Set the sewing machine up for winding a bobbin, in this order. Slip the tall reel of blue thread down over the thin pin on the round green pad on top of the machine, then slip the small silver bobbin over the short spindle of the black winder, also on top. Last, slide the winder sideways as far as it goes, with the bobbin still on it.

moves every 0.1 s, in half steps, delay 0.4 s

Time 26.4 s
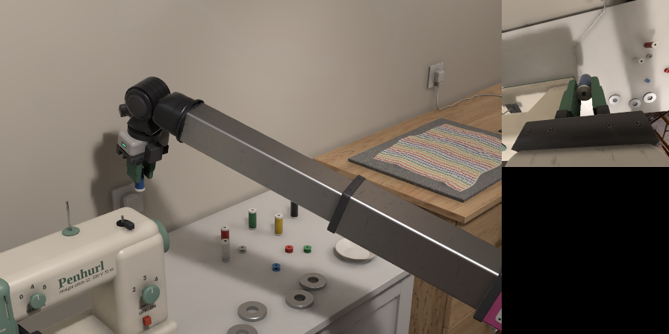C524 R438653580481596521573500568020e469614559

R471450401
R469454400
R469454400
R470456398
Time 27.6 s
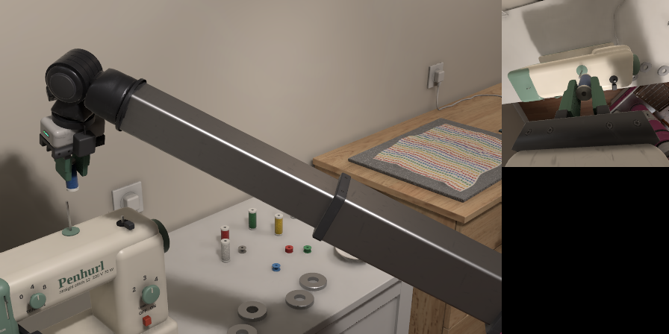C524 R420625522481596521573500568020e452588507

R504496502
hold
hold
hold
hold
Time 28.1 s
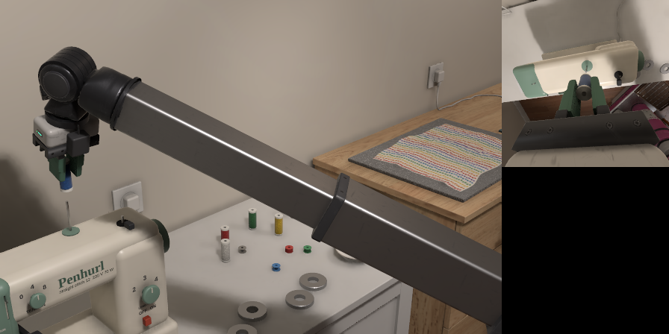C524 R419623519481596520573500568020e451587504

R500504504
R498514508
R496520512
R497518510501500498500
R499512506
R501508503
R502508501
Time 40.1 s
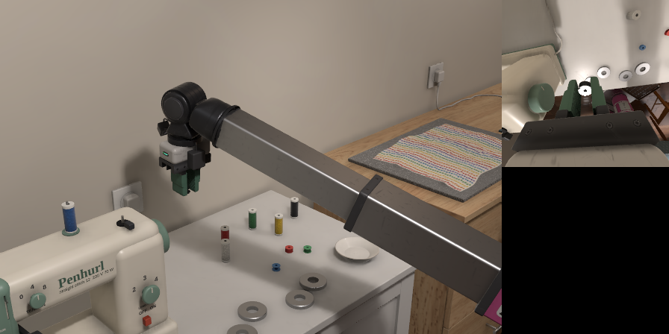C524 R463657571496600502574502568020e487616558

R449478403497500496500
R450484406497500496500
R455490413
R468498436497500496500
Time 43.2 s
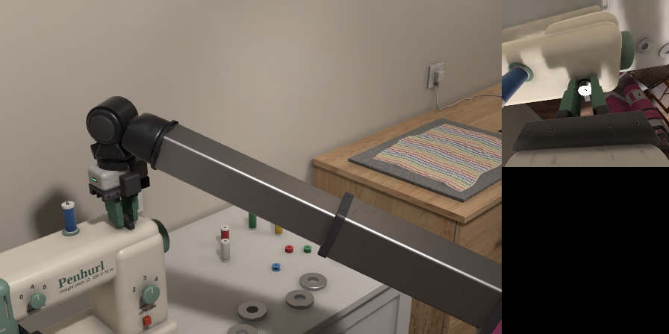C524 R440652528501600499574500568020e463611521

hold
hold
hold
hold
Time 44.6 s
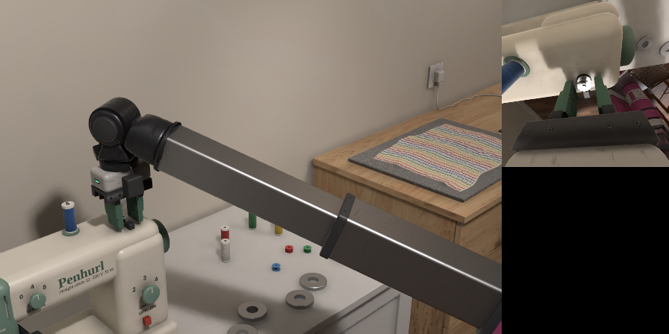C524 R442651525501600500574500568031e465611519

R514496512
R508496506
hold
hold
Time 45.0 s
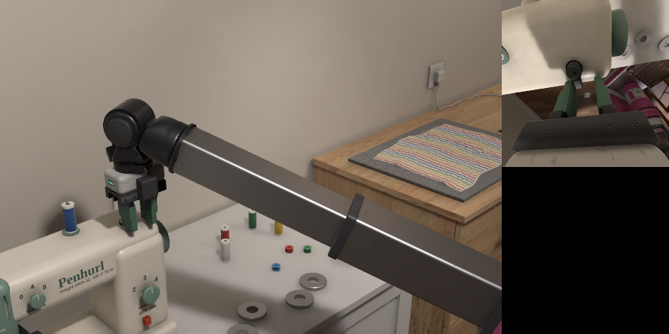C524 R449651525501600500574500568031e471612518

R503484499500500500504
R499470493500500500527
R503446486502502501500
R509434482502502501525
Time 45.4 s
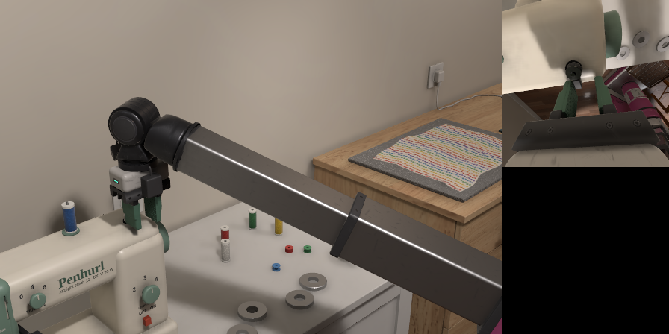C524 R450651526500600499573500568032e472612519

R519430476
R525438475499500502509
R523454478
R518468487
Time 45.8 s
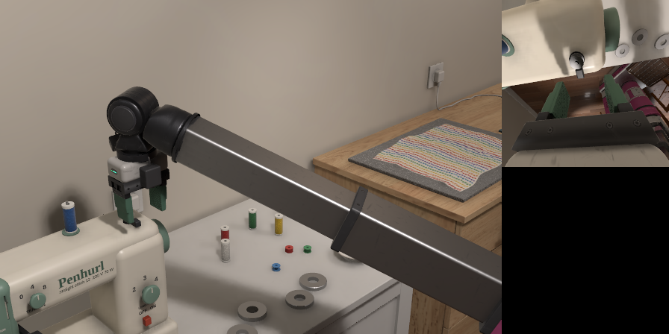C524 R450645524500600500574500567073e472607518

R510482494
hold
hold
hold
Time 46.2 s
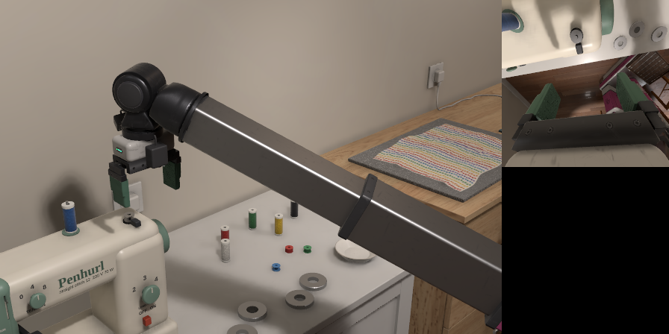C524 R454634519499600500574501567094e476596513

hold
hold
hold
hold
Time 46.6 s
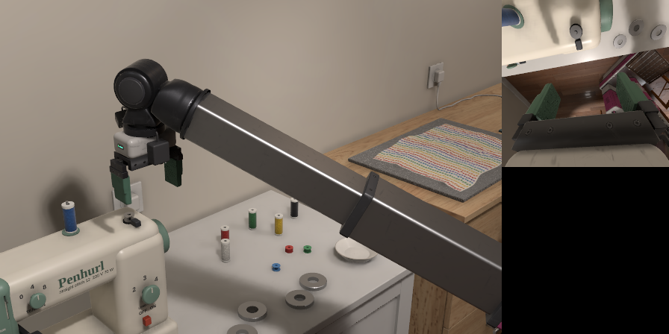C524 R454633519499600500574501567094e477594512

hold
hold
hold
hold
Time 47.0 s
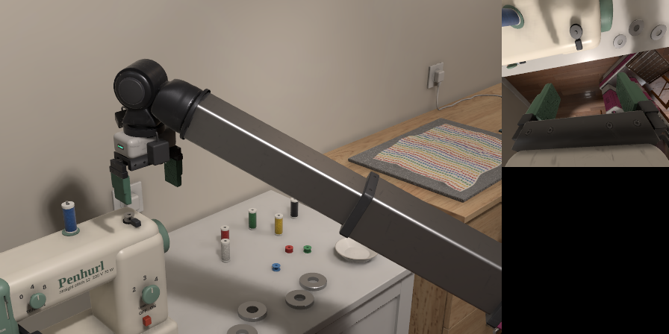C524 R454633519499600500574501567094e477595512

hold
hold
hold
hold
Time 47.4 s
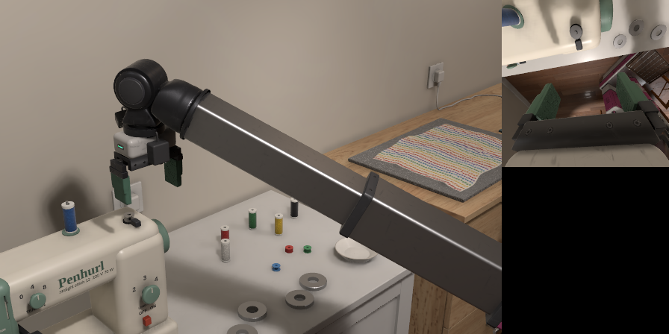C524 R454633519499600500574501567094e477595512

done
